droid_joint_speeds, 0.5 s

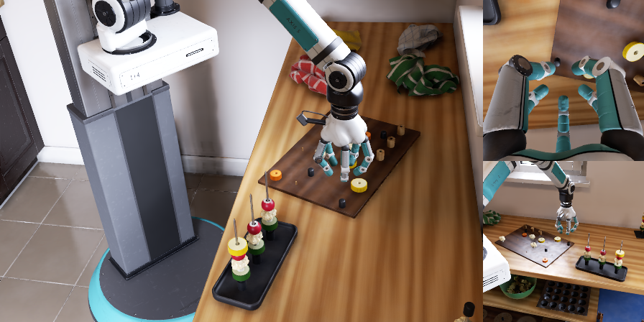R joints -20 51 83 0 47 -46, 645 209 937, 0 -1 -100, 40 92 -1, 49, tips 0 -33 147, 31 -10 147, 19 27 147, -19 26 146, -31 -10 146. Torso joints 780. Base. Camera 1431 -606 1797, -67 45 -59, 61 79 -8

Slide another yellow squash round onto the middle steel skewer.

[-0.19, 0.22, -0.19, 0.00, -0.03, 0.19, 0.69, 0.000, 0.000, 0.000, 0.000, 0.000, 0.000, 0.000, 0.000, 0.000, 0.000, 0.000, 0.000, 0.000, 0.000, 0.000, 0.000, 0.000, 0.000, 0.000]
